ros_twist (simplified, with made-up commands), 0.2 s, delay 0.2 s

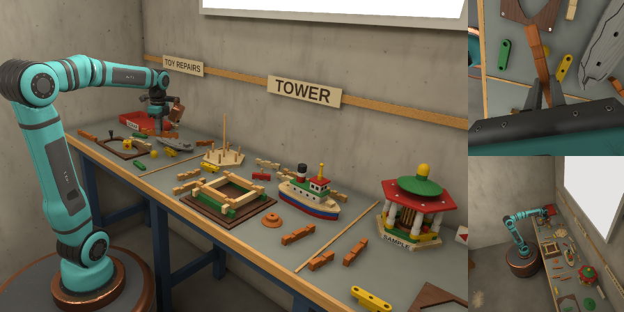R 406 305 130, 0 0 -100, 60 80 0, 15. Base. Camera 155 -1129 636, 36 85 -40, 93 -38 4

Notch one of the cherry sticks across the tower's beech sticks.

twist: {linear: {x: 0.076, y: -0.222, z: -0.002}, angular: {x: -0.01, y: 0.01, z: 0.56}}
gripper: {position: 0.000}
cmd_vel: {linear: {x: 0.000, y: 0.000}, angular: {z: 0.00}}
